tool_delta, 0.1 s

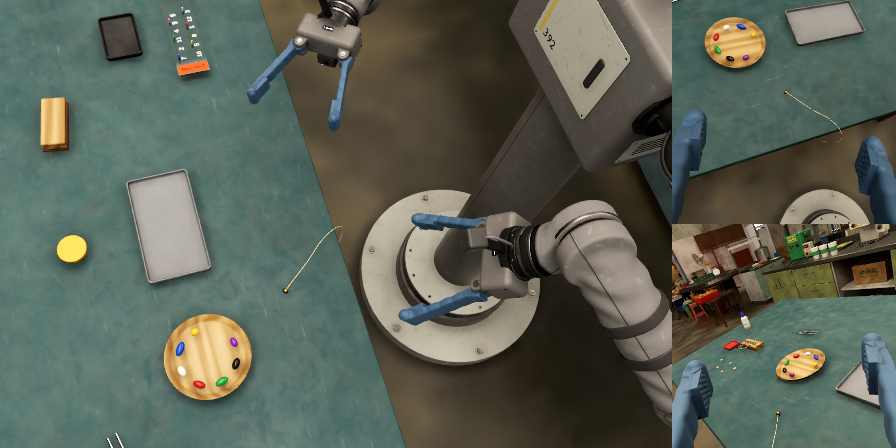R 33 966 606, -39 7 -92, -90 18 40, 124. L 207 918 329, -63 77 13, 16 -4 99, 124. Camera 1203, 9 92 39, 99 -10 0

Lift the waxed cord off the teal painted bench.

R517465528518511503500 L500500500500500500500
